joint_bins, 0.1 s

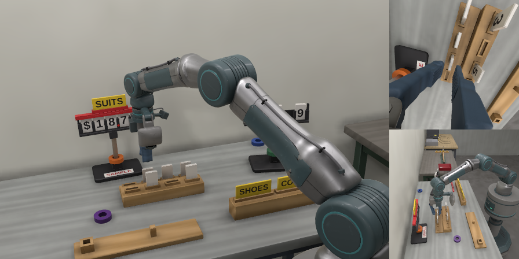R joints -10 55 54 0 71 -65, 747 121 115, 0 0 -100, -97 26 0, 24. Torso joints 124. Base. Camera -397 604 747, 79 -46 -40, -52 -86 -4

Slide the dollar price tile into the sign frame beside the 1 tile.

128 130 130 128 125 128 67 128 128 128 128
